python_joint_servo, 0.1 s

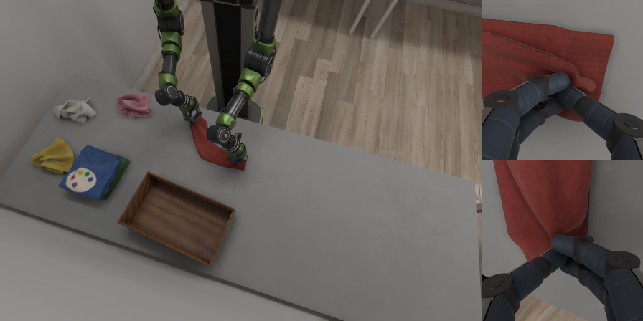R joints -13 -11 98 37 -100 72, 345 -93 824, 2 0 -100, 55 -83 1, 0, tips 0 -4 144, 12 -1 144, -12 3 147. L joints -15 10 74 -39 -93 -76, 514 176 824, 2 0 -100, 4 100 0, 0, tips 0 5 144, 12 -3 147, -12 -4 146. Torso joints 738. Base. Camera 870 273 1835, -33 -7 -94, -23 97 1
right.servo_j([-0.229, -0.190, 1.709, 0.650, -1.738, 1.249])
right.gripper.move(0.000)
right.move_thumb(0.000, -0.004, 0.144)
right.move_index(0.012, -0.001, 0.144)
right.move_middle(-0.012, 0.003, 0.147)
left.servo_j([-0.266, 0.179, 1.297, -0.685, -1.627, -1.326])
left.gripper.move(0.000)
left.move_thumb(0.000, 0.005, 0.144)
left.move_index(0.012, -0.003, 0.147)
left.move_middle(-0.012, -0.004, 0.146)
torso.move(0.738)
base.move(0.000, 0.000, 0.000)

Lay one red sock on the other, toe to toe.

right.servo_j([-0.242, -0.190, 1.681, 0.661, -1.722, 1.252])
right.move_thumb(0.000, 0.020, 0.129)
right.move_index(0.012, -0.015, 0.136)
right.move_middle(-0.012, -0.017, 0.135)
left.servo_j([-0.259, 0.169, 1.285, -0.682, -1.612, -1.325])
left.move_thumb(0.000, -0.019, 0.129)
left.move_index(0.012, 0.017, 0.134)
left.move_middle(-0.012, 0.016, 0.135)
